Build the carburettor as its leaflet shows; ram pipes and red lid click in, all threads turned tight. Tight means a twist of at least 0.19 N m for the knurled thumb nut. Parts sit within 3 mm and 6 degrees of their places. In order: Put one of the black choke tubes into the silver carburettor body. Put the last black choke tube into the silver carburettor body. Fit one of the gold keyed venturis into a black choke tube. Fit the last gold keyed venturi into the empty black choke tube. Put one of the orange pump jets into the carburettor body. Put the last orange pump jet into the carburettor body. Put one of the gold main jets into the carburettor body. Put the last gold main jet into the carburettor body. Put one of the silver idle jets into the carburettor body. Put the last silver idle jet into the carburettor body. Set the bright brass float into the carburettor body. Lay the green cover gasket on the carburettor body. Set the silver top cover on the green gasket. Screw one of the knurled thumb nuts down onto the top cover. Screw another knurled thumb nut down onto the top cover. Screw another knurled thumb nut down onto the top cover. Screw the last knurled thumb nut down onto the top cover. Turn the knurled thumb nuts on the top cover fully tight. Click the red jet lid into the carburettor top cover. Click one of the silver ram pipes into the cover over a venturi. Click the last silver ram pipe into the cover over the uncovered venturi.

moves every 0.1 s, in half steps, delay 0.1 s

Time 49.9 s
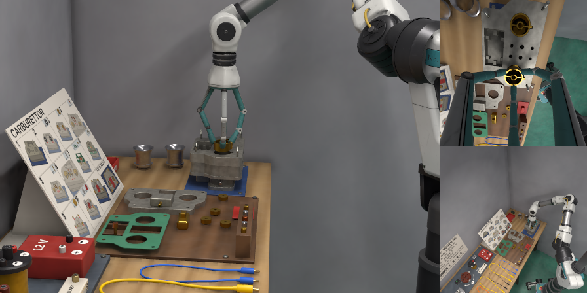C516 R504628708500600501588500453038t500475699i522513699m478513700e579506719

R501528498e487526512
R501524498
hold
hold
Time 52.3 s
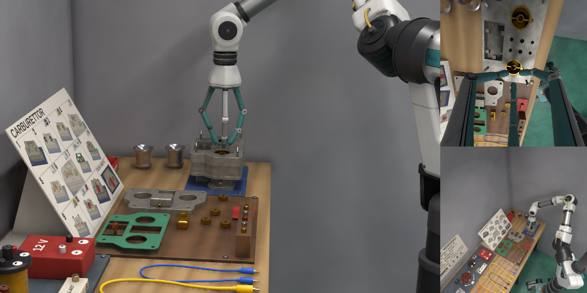C516 R505625701500600501589500455031t500479700i519511699m481511699e580504718

R511492410500496500500t500505500i497498500
R513506396500496500500i499499501m502499501
R515514382498494499500t500504499i494497499m506497499
R516516374498494499500t500501500i499500500m501499500e441518498
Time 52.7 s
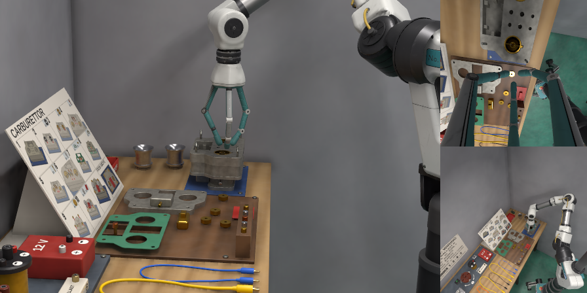C516 R507624685500600501590500457021t500484699i515509699m485509699e574502716

R517516372498494499500t500499500i500500501e433524497
R517516372500494500500t500498501i502501501m498501501e423532495
R517516372500494500500e417542495
R518516370497494501500
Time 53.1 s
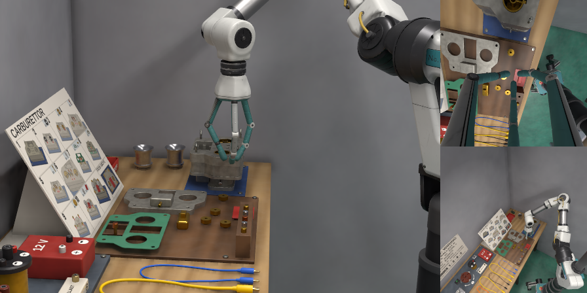C516 R510627663500600501592500460020t500483699i514508700m485508699e561507714

R518516370497494501500
R516516374498494499500
R514512397
R510508421500496500500e436602500
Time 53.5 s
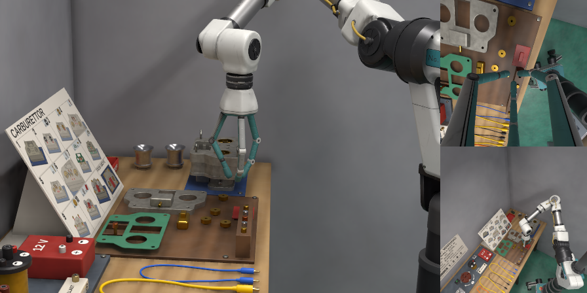C516 R512630640500600501593500464020t500483700i514508700m485508700e543522713

R509504441e455580496
R509504446e457544484
R507504445499498502500e454484462
R506506430e439428427
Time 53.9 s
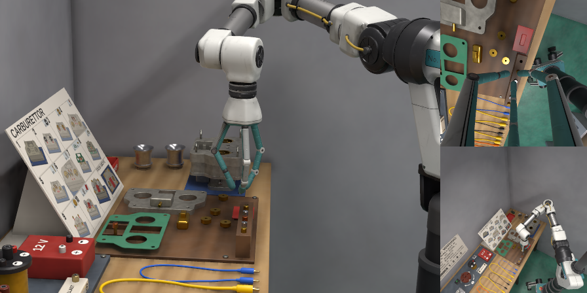C516 R513632630500600501594500465020t500483700i514508700m485508700e534530709

R511510417500496500500e429420404
R513520424498496499500e439446412
R509528446
R507522475
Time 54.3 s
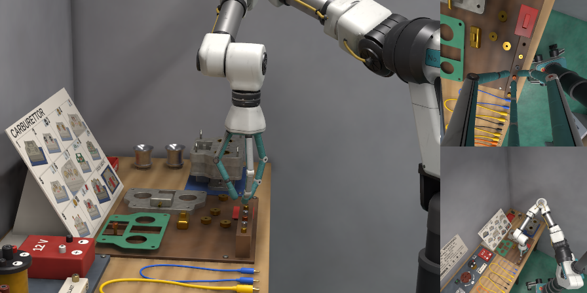C516 R515634617500600501595500467020t500483700i514508700m485508700e522517692

hold
hold
hold
hold
